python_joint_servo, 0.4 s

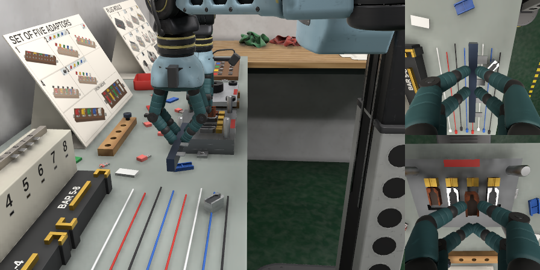R joints 78 7 -91 100 77 -89 4, 351 66 87, 0 0 -100, 0 100 0, 13, tips 18 -15 129, 19 15 130, -19 6 127, -19 -5 127. L joints 79 91 -84 129 87 -86 37, 355 349 135, 0 0 -100, -100 1 0, 5, tips 18 11 130, 19 -10 130, -19 -10 130, -19 11 130. Torso joints 739. Base. Camera 250 968 392, 10 -92 -39, -99 -10 -2
right.servo_j([1.358, 0.121, -1.597, 1.752, 1.349, -1.555, 0.065])
right.gripper.move(0.013)
right.move_thumb(0.018, -0.015, 0.129)
right.move_index(0.019, 0.015, 0.130)
right.move_middle(-0.019, 0.006, 0.127)
right.move_ring(-0.019, -0.005, 0.127)
left.servo_j([1.386, 1.585, -1.459, 2.244, 1.524, -1.510, 0.654])
left.gripper.move(0.005)
left.move_thumb(0.018, 0.011, 0.130)
left.move_index(0.019, -0.010, 0.130)
left.move_middle(-0.019, -0.010, 0.130)
left.move_ring(-0.019, 0.011, 0.130)
torso.move(0.739)
base.move(0.000, 0.000, 0.000)

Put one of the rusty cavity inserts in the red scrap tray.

right.servo_j([1.435, 0.259, -1.522, 1.851, 1.444, -1.618, -0.001])
right.gripper.move(0.000)
right.move_thumb(0.018, 0.003, 0.122)
right.move_index(0.018, -0.014, 0.114)
right.move_middle(-0.019, -0.012, 0.116)
right.move_ring(-0.019, 0.013, 0.116)
left.servo_j([1.387, 1.583, -1.458, 2.246, 1.523, -1.513, 0.657])
left.gripper.move(0.000)
left.move_thumb(0.018, -0.011, 0.119)
left.move_index(0.018, 0.027, 0.100)
left.move_middle(-0.020, 0.027, 0.099)
left.move_ring(-0.020, -0.026, 0.102)
